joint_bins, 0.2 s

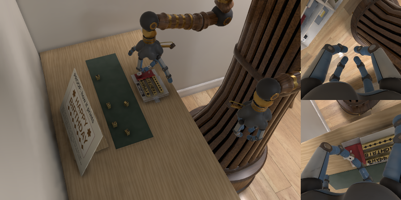R joints -18 -16 17 124 5 -109 -19, 408 -261 866, 0 0 -100, 93 37 0, 18, tips 0 -18 161, 139 0 161, 0 19 161, -139 0 161. L joints -5 -50 1 137 1 -87 94, 177 240 834, 0 0 -100, -1 -100 0, 34, tips 0 27 179, 27 0 179, 0 -27 178, -27 0 179. Torso joints 519. Base. Camera 826 638 1844, -27 -57 -78, -91 42 0

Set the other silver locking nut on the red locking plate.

128 127 127 125 128 132 130 4 128 128 128 128 128 128 128 128 128 128 128 128 128 128 128 128 128 128 128 45 128 128 128 128 128 128 128 128 128 128 128 128 128 128 128 128
